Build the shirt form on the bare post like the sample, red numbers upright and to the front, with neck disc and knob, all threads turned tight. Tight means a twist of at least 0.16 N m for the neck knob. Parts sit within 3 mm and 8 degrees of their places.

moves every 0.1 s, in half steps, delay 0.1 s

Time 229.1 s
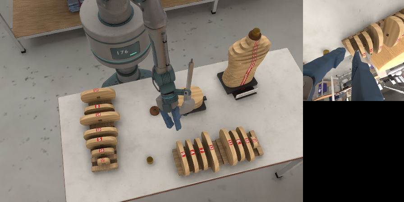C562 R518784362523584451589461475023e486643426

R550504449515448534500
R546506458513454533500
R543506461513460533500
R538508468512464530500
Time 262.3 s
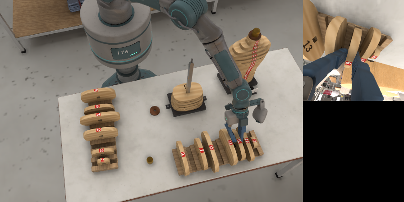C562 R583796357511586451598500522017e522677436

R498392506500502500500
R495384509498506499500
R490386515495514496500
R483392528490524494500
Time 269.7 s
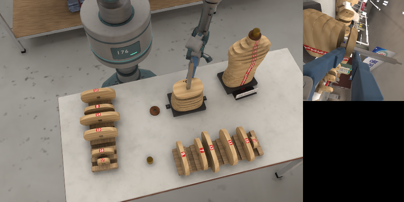C562 R534781433474501403502400498023e547684498

R548476510538466530500
R555470498545460533500
R560468489550458530500
R562466479551456529500
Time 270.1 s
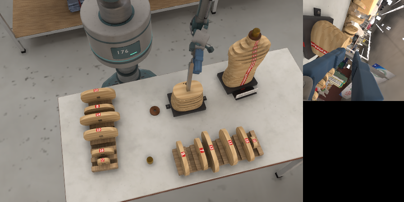C562 R545776434496526403526407474023e540661497

R564466469552452527500
R564468456551450524500
R563468439548446521500
R558472422544442519500
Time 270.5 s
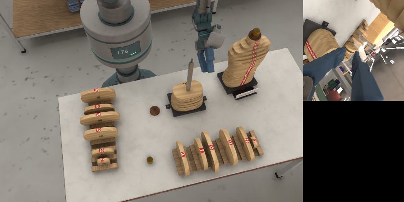C562 R559769427518559421554427458023e524637480

R547476402538440519500
R535484387534440518500
R518496376527442519500
R501504371520446521500
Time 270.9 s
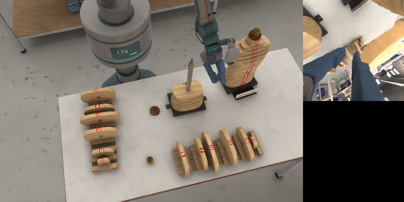C562 R568766406535580451579447470023e508630459

R486514383514456520500
R476518396509464521500
R472522406507468522500
R458532393502468527500
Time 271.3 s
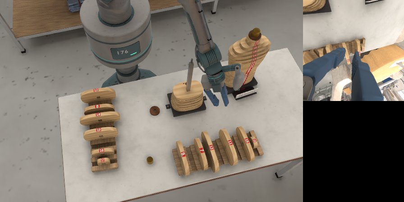C562 R565769382534589470593463493023e502638442

R440548380500468532500
R422558380498470538500
R417560393496474539500
R432546422495482530500
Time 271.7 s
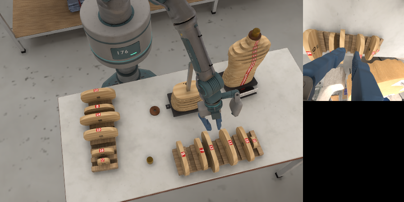C562 R551780358517596477598487515023e500654427

R453532450494490521500
R476514478
R491504495
R499496502498500499500
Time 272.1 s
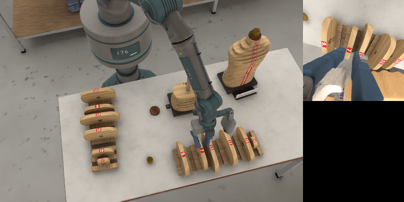C562 R543786349506597475598500521023e500660424

hold
hold
R499500502
R497504501
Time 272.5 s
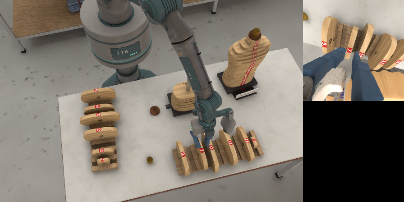C562 R543786349506597475598500521023e500660424

R496510499
R496516499
R496522499
R498526499
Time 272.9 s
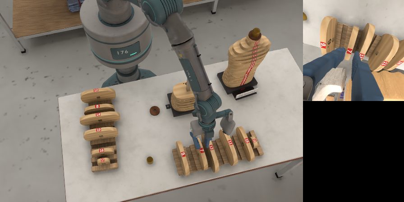C562 R543789348506597475598500521023e500662423

R499530497
R499534497
R499534497
R499530497
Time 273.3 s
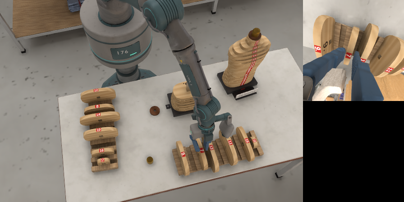C562 R543796347506597475598500521023e501668421

R499524497
R498514499
R498506499
hold
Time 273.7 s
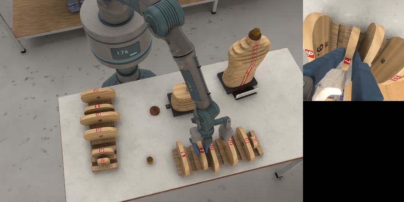C562 R543801347506597475598500521023e502672420

hold
hold
R497496503500500500477
R495496502
hold
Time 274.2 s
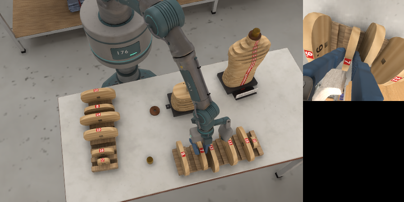C562 R543802347506597475598500521018e502672420

R496496500
R496496500
hold
R496496500
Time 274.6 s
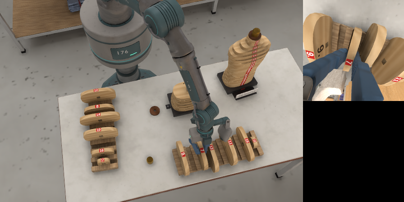C562 R542802347506597475598500522017e501672419

R496494500
R497480501
R497458501
R499424502
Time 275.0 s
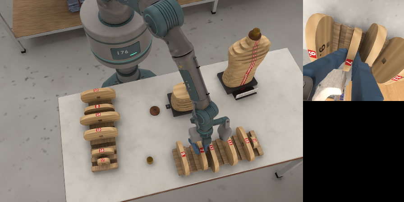C562 R542798346506597474598500521017e501669420

R499398504
R500380506500502496500
R502376511498506489500
R505372526495514474500
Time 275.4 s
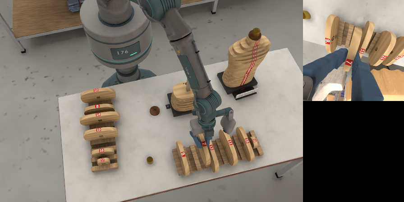C562 R543776348509596473598496520017e497652426

R509370542491524462500
R510374562484534453500
R513380578482542448500
R509390587478544451500
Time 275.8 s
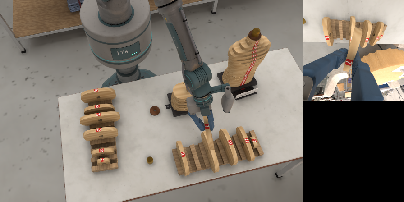C562 R546751359531586459594466500017e487627442

R504400588478542457500
R502408593477544461500
R498412600476546463500
R492416609474546462500
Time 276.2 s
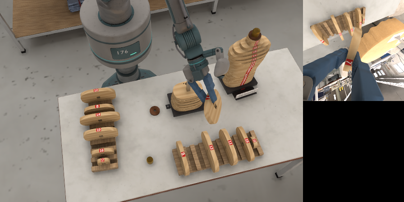C562 R547731379537566435576438481017e483612463

R490422614471546463500
R485432616470548462500
R479442621470548461500
R469460617467548457500
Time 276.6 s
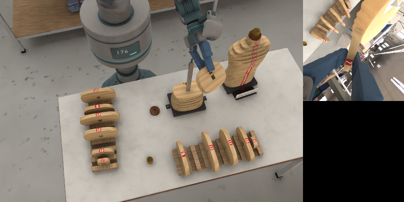C562 R544717403526541413547416474017e485608481

R462476610464548456500
R454500591461544457500
R447518570460538459500
R453528544464528465500
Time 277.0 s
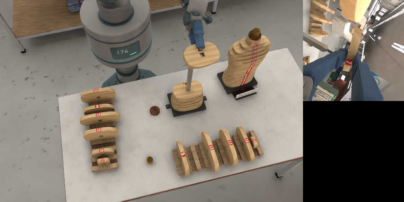C562 R534716422505512401512401489017e505617491

R463528522475518475500
R480518507486510486500
R491508501
hold
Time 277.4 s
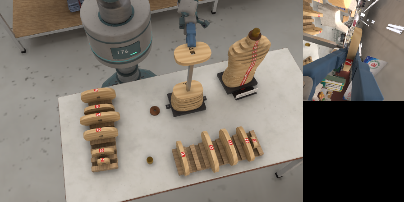C562 R529720425497499400500400501017e517627492

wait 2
R499498502
hold
R497500501
R498504499
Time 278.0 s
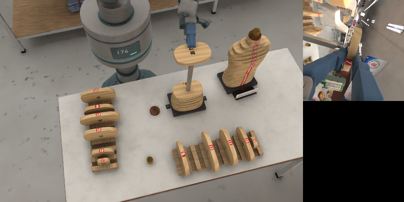C562 R529720425497500400500400500017e517627492

R500508500500502500500
R500512500
R500518500
R498524499
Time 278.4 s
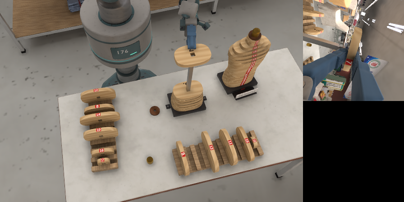C562 R530724425496500400500400500017e520630492

R498528499
R497532501
R497538501
R497550503
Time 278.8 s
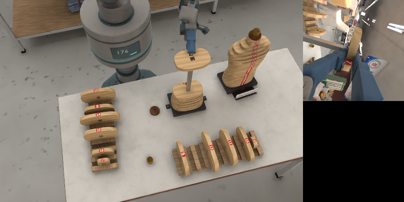C562 R530731425496500400500400500017e526637491

R497570501500502500500
R499588502
R499600502
R499604502
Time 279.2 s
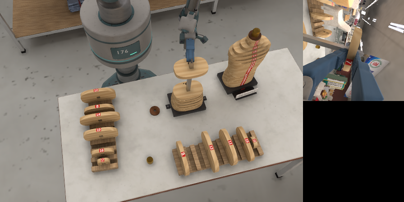C562 R530749425494499400500400501017e537655490

R499606502
R499602502
R497588501
R497568501
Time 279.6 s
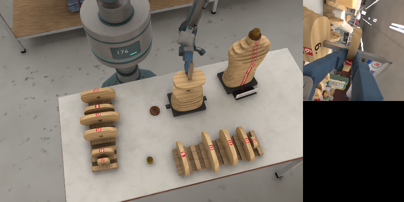C562 R530770424495499400500400501017e545677489

R497546501
R497526501
hold
R499500502
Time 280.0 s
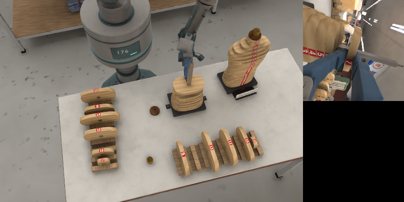C562 R530777425495500400500400500017e546684489

hold
hold
R497496501500498500510
R497496501500498500506
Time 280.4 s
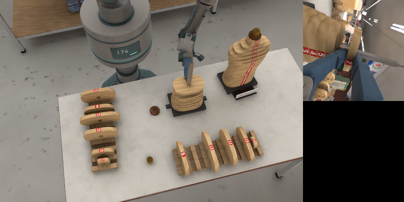C562 R530777425495500400501400500017e546684488

hold
R499498502
R497496501498500499500
hold
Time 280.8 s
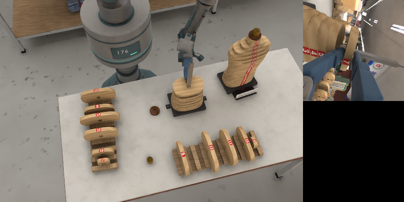C562 R530777424496500400500400500025e546684489

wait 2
R499494504
R499494513
R499494525
R494492543
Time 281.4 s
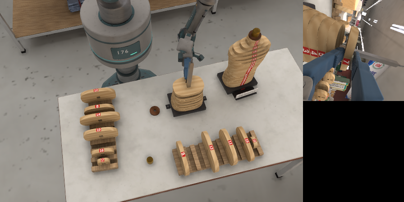C562 R530777426496500400500400500025e546684491

R484484547499496502500
R460462532502488507500
R438448495503482514500
R432446443504482523500
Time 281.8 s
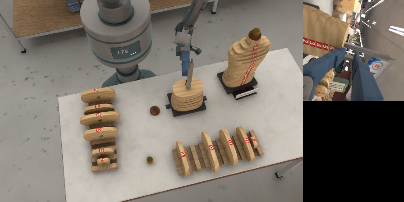C562 R525772433502500400504400500023e546680496

R440458401506486528500
R454476375508488529500
R463492370511486528500
R467506371511482526500
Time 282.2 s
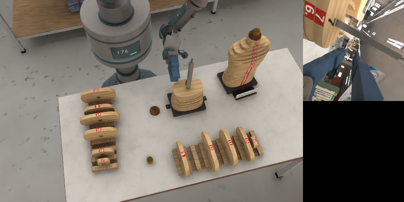C562 R514765412511507401523403496023e535672459

R466516379514476525500
R460522392515470521500
R453524406516464519500
R443526426515460517500
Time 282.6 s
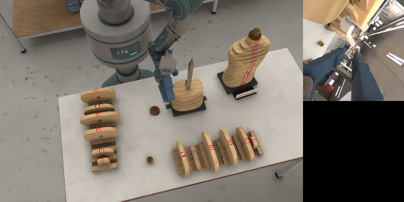C562 R506769388525520405540409492023e504666424

R434526442511456515500
R429524462508452514500
R421522476503448514500
R412522494496442520500
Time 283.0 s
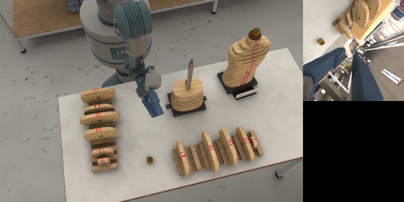C562 R493774376549530418552414499023e460663406

R405522506490436526500
R407520518483432532500
R411518525479434537500
R417518530478436541500
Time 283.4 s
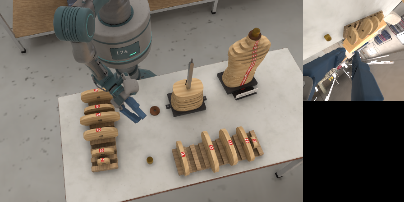C562 R473779378573536442561427532023e422661409

R421518532478438545500
R423518532479440548500
R424516535481442548500
R426516536480442550500
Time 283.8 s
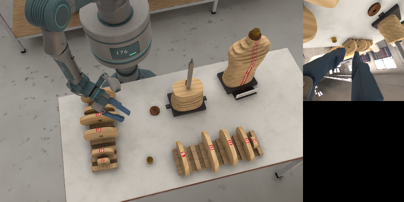C562 R457782385579553468558454567023e410653417

R426516536480442550500
R425514537482442551500
R423514539484442552500
R420512540486442552500
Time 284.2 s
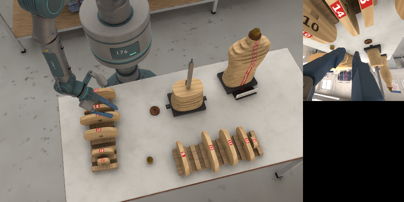C562 R441785393565575489537482591023e410644423

R419512542487442551500
R418510541487442549500
R423508539490446543500
R440504528491460533500
